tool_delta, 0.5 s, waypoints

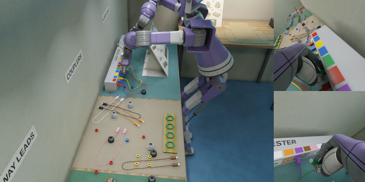R -28 809 1725, 0 100 1, -57 -1 82, 8, tips 16 36 124, 24 58 125, 6 58 125, -10 43 56. L -104 913 1432, -11 99 1, 11 0 99, 8, tips 14 -35 124, 23 -58 125, 5 -58 125, -10 -43 55. Base. Camera 966, 0 60 80, 100 1 0

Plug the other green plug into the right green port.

R500501500500500500492t502519493i498490496m499491496r500500500 L514500498500488501492t504473488i498514494m500513493r500500500 B500500500
